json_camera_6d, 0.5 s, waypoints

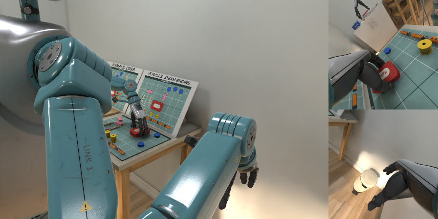R 172 198 522, -4 94 34, 71 -21 67, 96, tips 15 -12 123, 21 106 124, 4 106 125. L -128 106 1071, -4 94 35, -63 -30 72, 50, tips 16 -13 124, 24 -79 125, 7 -79 125. Base. Camera 1242, 4 -94 -34
{"right": {"position": [0.172, 0.198, 0.522], "rotation": [-0.702, -0.272, 0.658, 0.710, -0.213, 0.671], "gripper": 0.096, "thumb": [0.015, -0.012, 0.123], "index": [0.021, 0.106, 0.124], "middle": [0.004, 0.106, 0.125]}, "left": {"position": [-0.128, 0.106, 1.071], "rotation": [-0.777, 0.184, -0.602, -0.628, -0.295, 0.720], "gripper": 0.050, "thumb": [0.016, -0.013, 0.124], "index": [0.024, -0.079, 0.125], "middle": [0.007, -0.079, 0.125]}, "base": [0.000, 0.000, 0.000]}

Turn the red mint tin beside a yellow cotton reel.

{"right": {"position": [0.172, 0.198, 0.523], "rotation": [-0.702, -0.272, 0.658, 0.710, -0.214, 0.671], "gripper": 0.096, "thumb": [0.015, -0.012, 0.123], "index": [0.021, 0.106, 0.124], "middle": [0.004, 0.106, 0.125]}, "left": {"position": [-0.133, 0.066, 1.055], "rotation": [-0.680, 0.220, -0.700, -0.732, -0.265, 0.628], "gripper": 0.035, "thumb": [0.018, -0.052, 0.113], "index": [0.022, -0.058, 0.121], "middle": [0.006, -0.059, 0.119]}, "base": [0.000, 0.000, 0.000]}
